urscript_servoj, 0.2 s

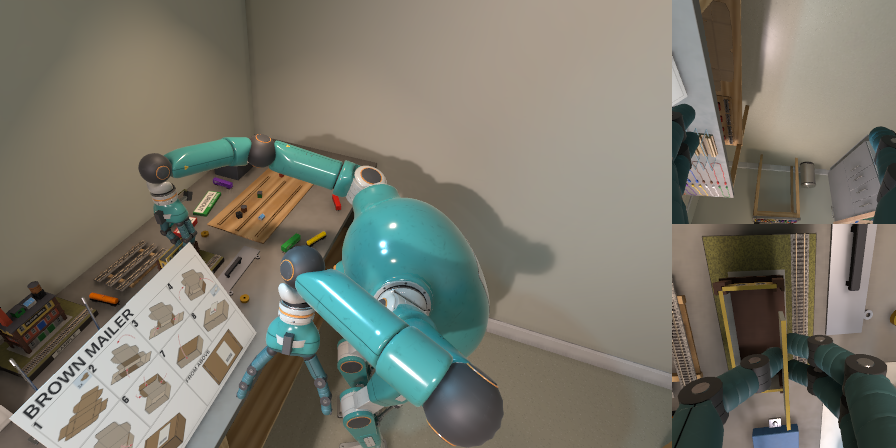R joints 126 43 -78 60 -73 100 69, 599 -91 132, -9 4 -100, -92 38 10, 0, tips 0 -7 145, 12 7 146, -12 7 146. L joints 57 129 3 138 -63 104 -145, 299 381 207, 12 47 -88, -96 27 1, 126, tips 0 75 145, 12 -74 147, -12 -74 147. Torso joints 387. Base. Camera 273 717 866, -9 -77 -63, -100 6 6
servoj([2.1965, 0.7568, -1.3613, 1.0554, -1.2686, 1.7483, 1.2054]) # right
rq_move(255) # right
set_thumb([0.000, -0.007, 0.145]) # right
set_index([0.012, 0.007, 0.146]) # right
set_middle([-0.012, 0.007, 0.146]) # right
servoj([1.0005, 2.2500, 0.0511, 2.4023, -1.1070, 1.8195, -2.5269]) # left
rq_move(0) # left
set_thumb([0.000, 0.075, 0.145]) # left
set_index([0.012, -0.074, 0.147]) # left
set_middle([-0.012, -0.074, 0.147]) # left
set_torso([0.387])
set_base([0.000, 0.000, 0.0000])

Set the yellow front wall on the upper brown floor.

servoj([2.1807, 0.7988, -1.3584, 1.1167, -1.2683, 1.7365, 1.2202]) # right
set_thumb([0.000, 0.018, 0.130]) # right
set_index([0.012, -0.013, 0.136]) # right
set_middle([-0.012, -0.015, 0.135]) # right
servoj([0.9987, 2.2508, 0.0531, 2.4023, -1.1063, 1.8190, -2.5265]) # left
set_base([0.000, 0.000, -0.0001])
